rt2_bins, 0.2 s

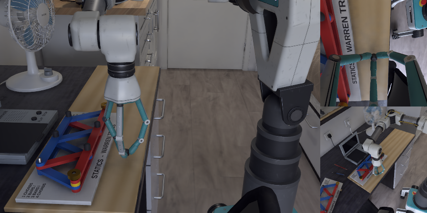R 448 65 41, 0 0 -100, -69 72 0, 10, tips 0 -11 199, 11 6 199, -10 5 199. Base. Camera 495 778 513, -16 -88 -44, -98 19 0

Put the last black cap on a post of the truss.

0 140 130 148 128 128 128 255 128 128 128 128 128 128 128 128 128 128 128 128
